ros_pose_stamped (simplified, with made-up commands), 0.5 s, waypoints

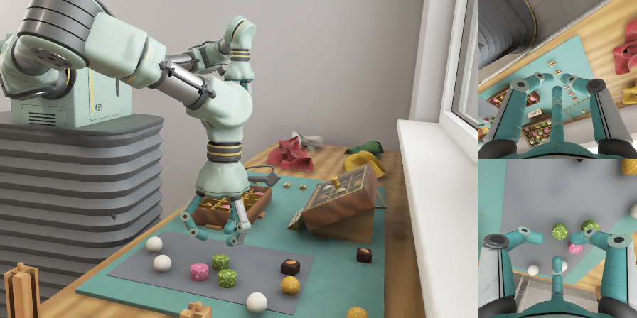R 486 -282 64, 0 0 -100, -17 -99 0, 44, tips 0 -31 133, 26 15 133, -26 15 133. L 362 346 230, 1 0 -100, 8 100 0, 15, tips 0 15 147, 14 -8 147, -13 -8 147. Base. Camera 676 -999 384, -22 95 -22, 97 23 4
right_pose: {position: {x: 0.4859, y: -0.2821, z: 0.0642}, orientation: {x: 0.996, y: -0.086, z: -0.002, w: 0.000}}
right_gripper: {position: 0.0443}
right_thumb: {thumb_x: 0.0000, thumb_y: -0.0305, thumb_z: 0.1329}
right_index: {index_x: 0.0258, index_y: 0.0148, index_z: 0.1329}
right_middle: {middle_x: -0.0262, middle_y: 0.0152, middle_z: 0.1329}
left_pose: {position: {x: 0.3624, y: 0.3458, z: 0.2301}, orientation: {x: 0.041, y: 0.999, z: -0.001, w: 0.003}}
left_gripper: {position: 0.0150}
left_thumb: {thumb_x: 0.0000, thumb_y: 0.0153, thumb_z: 0.1468}
left_index: {index_x: 0.0136, index_y: -0.0078, index_z: 0.1467}
left_middle: {middle_x: -0.0134, middle_y: -0.0078, middle_z: 0.1471}
base: {forward: 0.0000, left: 0.0000, turn_left: 0.000}

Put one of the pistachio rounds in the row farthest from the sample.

right_pose: {position: {x: 0.4882, y: -0.2883, z: 0.0277}, orientation: {x: 0.997, y: -0.073, z: 0.001, w: 0.000}}
right_thumb: {thumb_x: 0.0000, thumb_y: -0.0297, thumb_z: 0.1329}
right_index: {index_x: 0.0258, index_y: 0.0150, index_z: 0.1328}
right_middle: {middle_x: -0.0257, middle_y: 0.0148, middle_z: 0.1327}
left_pose: {position: {x: 0.3623, y: 0.3460, z: 0.2301}, orientation: {x: 0.041, y: 0.999, z: -0.001, w: 0.003}}
left_gripper: {position: 0.0152}
left_thumb: {thumb_x: 0.0000, thumb_y: 0.0161, thumb_z: 0.1468}
left_index: {index_x: 0.0128, index_y: -0.0072, index_z: 0.1467}
left_middle: {middle_x: -0.0126, middle_y: -0.0073, middle_z: 0.1471}
base: {forward: 0.0000, left: 0.0001, turn_left: 0.000}
